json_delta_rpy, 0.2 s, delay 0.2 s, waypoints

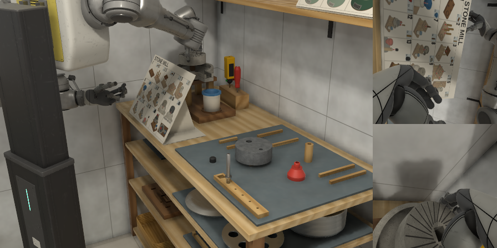R 785 104 1042, 0 -2 -100, 91 41 0, 104, tips 8 -16 130, 26 123 128, 7 124 130, -12 121 127. L 301 65 1028, 21 -85 49, -84 11 53, 29, tips 15 -28 134, 26 -73 135, 6 -74 135, -11 -44 71. Base. Camera -758 -1212 1520, 70 61 -37, 65 -76 -3

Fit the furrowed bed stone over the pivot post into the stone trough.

{"right": {"position": {"x": -0.3, "y": 0.1, "z": -5.5}, "rotation": {"roll": 0.4, "pitch": -0.7, "yaw": 0.0}, "thumb": {"thumb_x": 1.0, "thumb_y": 44.0, "thumb_z": 3.0}, "index": {"index_x": -2.5, "index_y": -27.5, "index_z": 7.2}, "middle": {"middle_x": -0.3, "middle_y": -18.5, "middle_z": 3.2}, "ring": {"ring_x": 1.8, "ring_y": -9.0, "ring_z": 2.2}}, "left": {"position": {"x": -0.6, "y": 0.4, "z": 0.2}, "rotation": {"roll": 0.5, "pitch": 0.0, "yaw": 0.1}, "thumb": {"thumb_x": -0.3, "thumb_y": -0.2, "thumb_z": -0.5}, "index": {"index_x": 0.4, "index_y": 0.1, "index_z": -0.2}, "middle": {"middle_x": 0.0, "middle_y": 0.4, "middle_z": -0.4}, "ring": {"ring_x": 0.0, "ring_y": -0.2, "ring_z": -0.3}}, "base": {"forward": 0.0, "left": 0.4, "turn_left": 0.1}}
